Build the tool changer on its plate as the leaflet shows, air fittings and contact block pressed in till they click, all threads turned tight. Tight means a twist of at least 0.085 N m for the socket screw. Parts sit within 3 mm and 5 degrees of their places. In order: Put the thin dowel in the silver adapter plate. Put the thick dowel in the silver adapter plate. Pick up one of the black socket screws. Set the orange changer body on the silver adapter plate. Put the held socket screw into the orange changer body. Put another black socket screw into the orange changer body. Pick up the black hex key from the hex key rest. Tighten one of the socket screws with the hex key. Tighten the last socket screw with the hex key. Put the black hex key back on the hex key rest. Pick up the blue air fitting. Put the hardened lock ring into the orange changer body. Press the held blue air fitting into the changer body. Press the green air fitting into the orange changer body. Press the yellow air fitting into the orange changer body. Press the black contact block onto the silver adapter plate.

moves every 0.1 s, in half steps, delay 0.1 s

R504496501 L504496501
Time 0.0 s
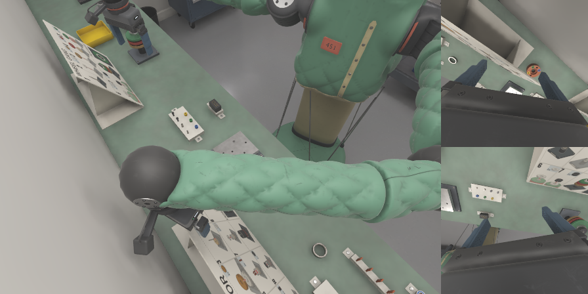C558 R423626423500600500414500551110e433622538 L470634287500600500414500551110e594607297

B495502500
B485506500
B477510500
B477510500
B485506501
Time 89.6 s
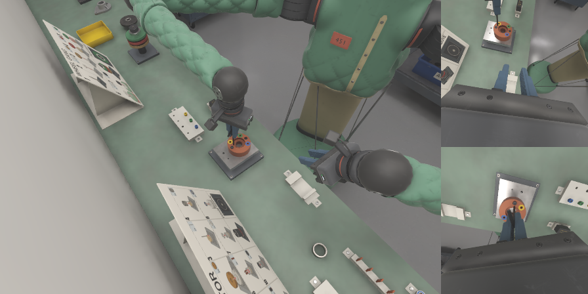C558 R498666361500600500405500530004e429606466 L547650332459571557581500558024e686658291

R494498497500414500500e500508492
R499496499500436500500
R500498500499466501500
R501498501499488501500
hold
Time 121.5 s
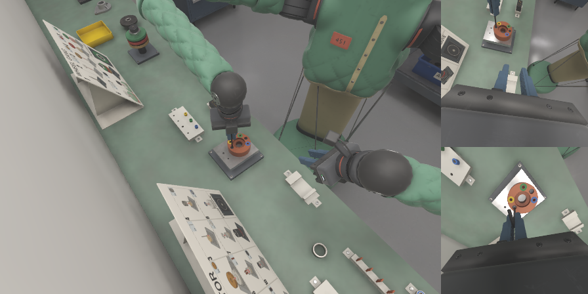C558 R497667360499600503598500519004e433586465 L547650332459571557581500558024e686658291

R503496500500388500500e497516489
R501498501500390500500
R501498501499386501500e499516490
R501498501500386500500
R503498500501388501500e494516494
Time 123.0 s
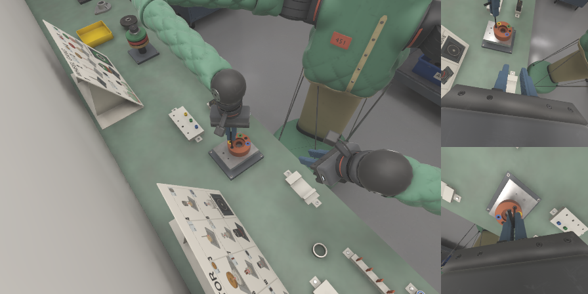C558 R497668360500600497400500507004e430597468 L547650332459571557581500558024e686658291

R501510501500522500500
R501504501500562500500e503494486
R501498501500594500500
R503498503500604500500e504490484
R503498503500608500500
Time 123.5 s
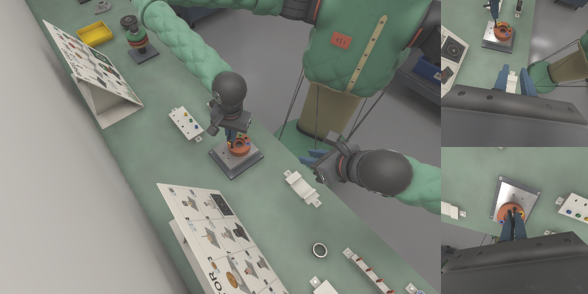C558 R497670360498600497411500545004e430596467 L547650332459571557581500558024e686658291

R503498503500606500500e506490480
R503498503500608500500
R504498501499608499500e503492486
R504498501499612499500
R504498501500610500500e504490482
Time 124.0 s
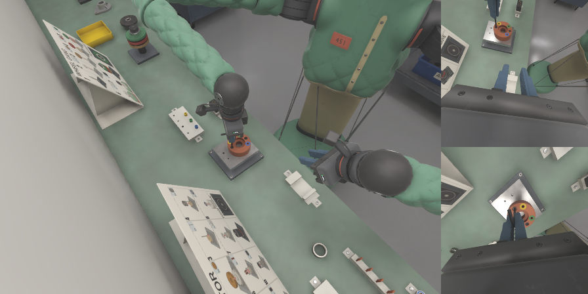C558 R497670360496600499492500600004e431593465 L547650332459571557581500558024e686658291

R504498501499610499500
R504498501499612499500e504492487
R504498501499614499500
R503498500499612499500e506492486
R503498500499614499500
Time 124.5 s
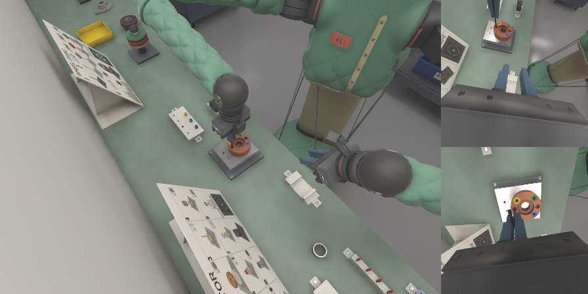C558 R497670361497600502581501558004e432590464 L547650332459571557581500558024e686658291

R503498500499614499500e506490489
R503498500500610500500
R503498500500612500500e504490490
R503498500499614501500
R503498500499610501500e504488493
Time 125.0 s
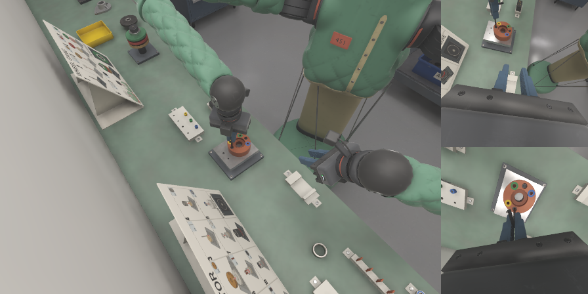C558 R497670361501600503591500457004e433587465 L547650332459571557581500558024e686658291

R503498500500612500500
R503498500500612500500e506484494
R503498500500612500500
R503498500499610501500
R503498500500610500500e507484490
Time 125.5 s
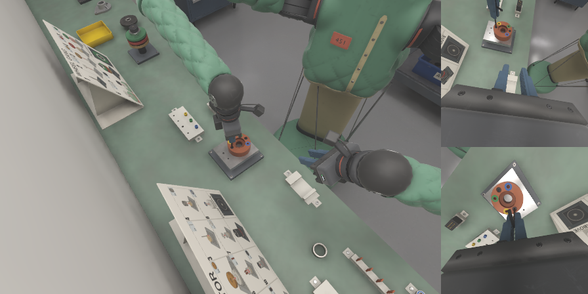C558 R497670360503600500509500400004e434582466 L547650332459571557581500558024e686658291

R501498501500606500500
R501498501500572500500
R501498501500528500500
hold
hold
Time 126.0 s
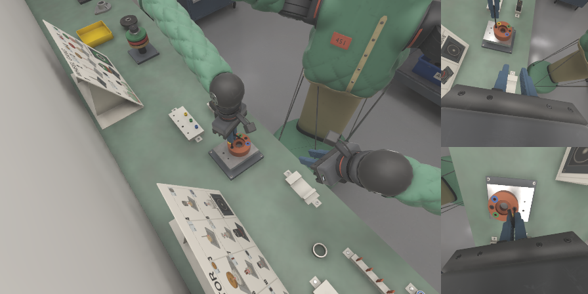C558 R497670360502600498440500420004e436579466 L547650332459571557581500558024e686658291

R501486501
R504476501500492500500
R504478501500456500500e502500490
R503490503500416500500e497514486
R501496501500398500500e495522483
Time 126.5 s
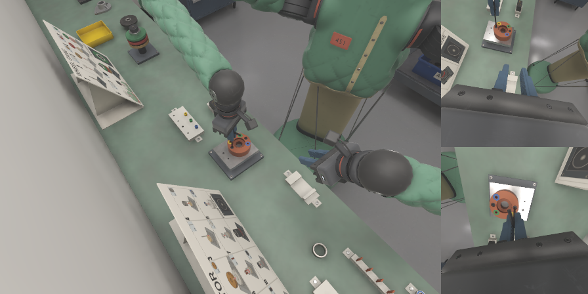C558 R498667360503600499452500413004e436579467 L547650332459571557581500558024e686658291

R501498501500392500500
R501498501499390501500e496522482
R501500501499390501500
R504498501500388500500e496518482
R504498501500386500500
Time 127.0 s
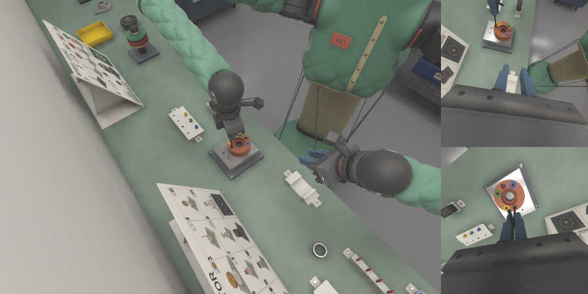C558 R497667360502600501556500417004e434585466 L547650332459571557581500558024e686658291

R501498501500386500500e497516483
R501498501500388500500
R501498501500388500500e499516482
R501498501500386500500
R501496501500388500500e499516484
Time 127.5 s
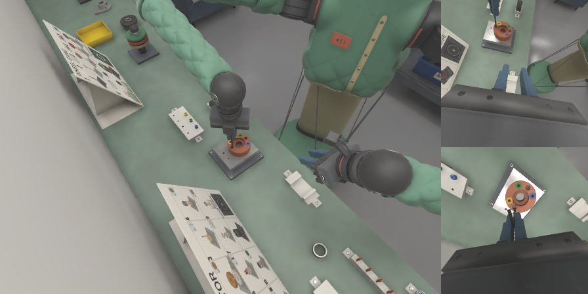C558 R497667360500600503600500508004e433588465 L547650332459571557581500558024e686658291

R503498503500388500500
R501498501499390501500e499518487
R501498501499388501500
R501496501500388500500e499516490
R501498501500388500500
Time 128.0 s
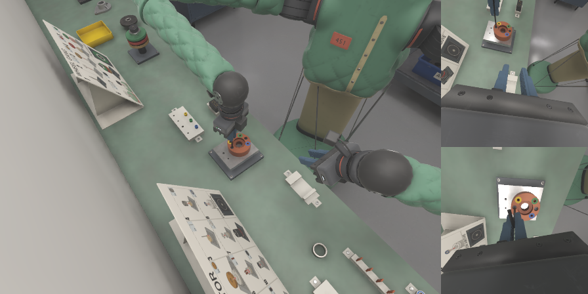C558 R497668361497600501542501591004e432592465 L547650332459571557581500558024e686658291

R503498500500390500500e499512493
R503498500501390501500
R503498500501390501500e497514491
R503498500500392500500
R503498500500390500500e497516494
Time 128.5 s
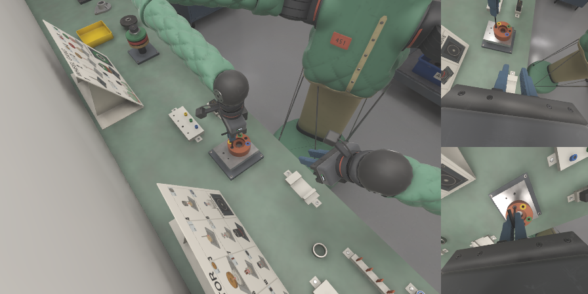C558 R497668360497600499454500589004e431595466 L547650332459571557581500558024e686658291

R501498501500394500500
R503498503500392500500e499514496
R503500503500408500500
R503500500500450500500
R503502500
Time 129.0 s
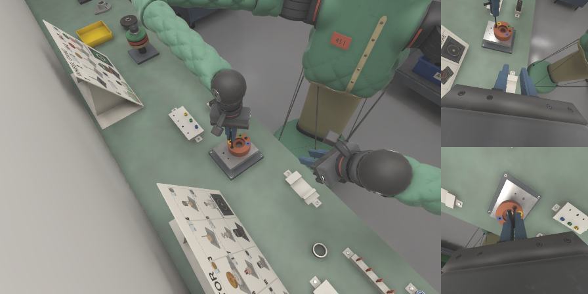C558 R497668360500600497401500512004e430598468 L547650332459571557581500558024e686658291

R503508500
R503510500499518501500
R503504503500560500500e503494486
R503498503500594500500
R503498503500608500500e506490480
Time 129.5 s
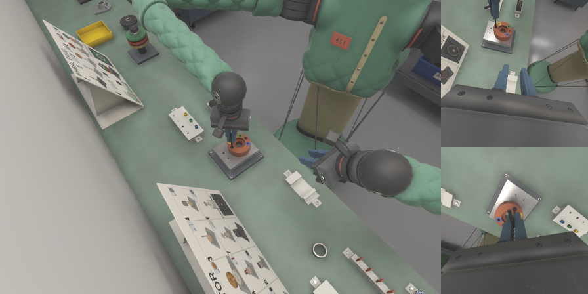C558 R497670360499600497403500524004e430599467 L547650332459571557581500558024e686658291

R503498503500612500500
R503498503501612499500e504492482
R503498503500612497500
R504498501499610499500e504494482
R504498501500610500500
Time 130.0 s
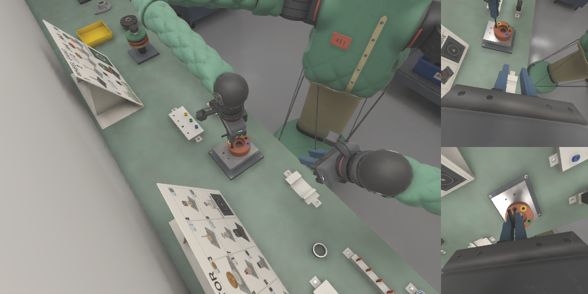C558 R497670360497600499471500596004e431596466 L547650332459571557581500558024e686658290

R504498501500610500500e504490482
R504498501499612499500
R504498501499608499500e503492489
R504498501499610499500
R504498501499608499500e504492490
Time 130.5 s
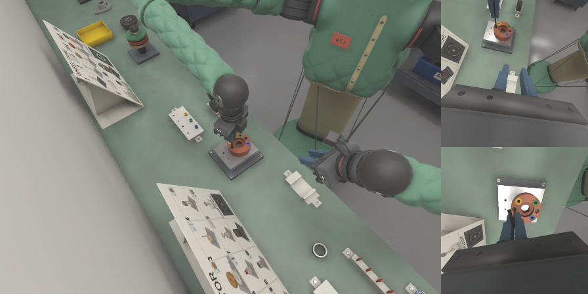C558 R497670361497600502574501567004e432592464 L547650332459571557581500558024e686657291

R503498500499612499500
R503498500499610499500e504492490
R503498500500610500500
R503498500500610500500e504490490
R503498500500610500500
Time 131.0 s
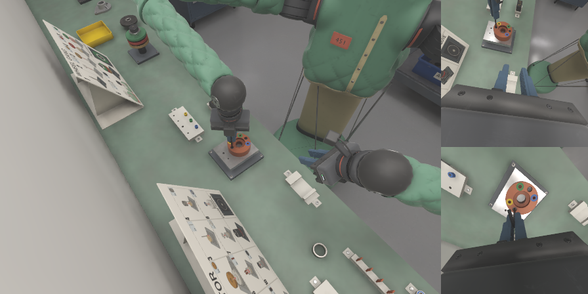C558 R497670361500600503598500480004e432589464 L547650332459571557581500558024e686657291

R503498500499612501500e504490493
R503498500499610501500
R503498500499608501500e504490493
R503498500500612500500
R503498500500612500500e504486493
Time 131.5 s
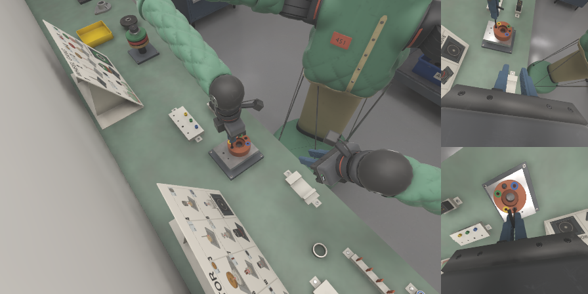C558 R498670360502600501534500406004e433586466 L547650332459571557581500558024e686658291

R501498501500592500500
R501498501500552500500
R501498501500514500500
hold
hold
